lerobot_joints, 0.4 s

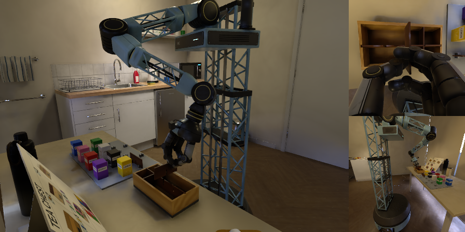R joints -8 103 53 115 44 -84 31, 396 404 116, 43 -4 -90, 26 -95 17, 0, tips 0 -7 173, 30 -15 154, 0 15 177, -30 -23 134. Torso joints 823. Base. Camera 648 1061 481, -35 -90 -25, -93 37 -2
{"j1.pos": -7.7, "j2.pos": 102.8, "j3.pos": 53.0, "j4.pos": 115.1, "j5.pos": 43.6, "j6.pos": -84.3, "j7.pos": 31.3, "grip.pos": 0, "thumb_x.pos": 0.0, "thumb_y.pos": -6.8, "thumb_z.pos": 173.1, "index_x.pos": 30.3, "index_y.pos": -14.9, "index_z.pos": 153.9, "middle_x.pos": 0.0, "middle_y.pos": 14.9, "middle_z.pos": 177.0, "ring_x.pos": -30.3, "ring_y.pos": -23.2, "ring_z.pos": 134.0, "t1.pos": 822.5, "forward.pos": 0.0, "left.pos": 0.0, "turn_left.pos": 0.0}

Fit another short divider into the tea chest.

{"j1.pos": -8.5, "j2.pos": 102.9, "j3.pos": 52.9, "j4.pos": 113.4, "j5.pos": 43.9, "j6.pos": -84.8, "j7.pos": 31.2, "grip.pos": 0, "thumb_x.pos": 0.0, "thumb_y.pos": 2.7, "thumb_z.pos": 168.4, "index_x.pos": 30.3, "index_y.pos": -14.7, "index_z.pos": 154.4, "middle_x.pos": 0.0, "middle_y.pos": 2.9, "middle_z.pos": 172.2, "ring_x.pos": -30.3, "ring_y.pos": -23.3, "ring_z.pos": 134.0, "t1.pos": 822.5, "forward.pos": 0.2, "left.pos": 0.0, "turn_left.pos": 0.0}
